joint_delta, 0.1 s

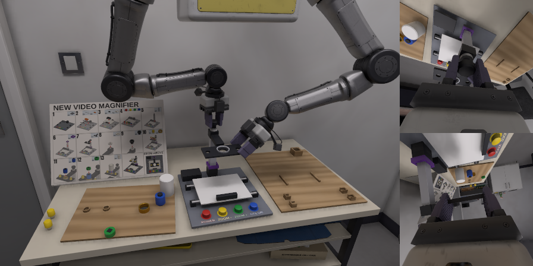R joints -29 38 -63 113 13 -26 -34, -21 -39 194, 1 71 -71, -100 3 1, 63. L joints 17 21 -97 122 14 -99 -71, 99 18 248, 1 0 -100, 18 -98 0, 31. Torso joints 650. Base. Camera -713 288 584, 88 -24 -41, -25 -97 1

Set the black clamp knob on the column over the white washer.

R497501502500496507499494 L577485422499546524325511 B500500500
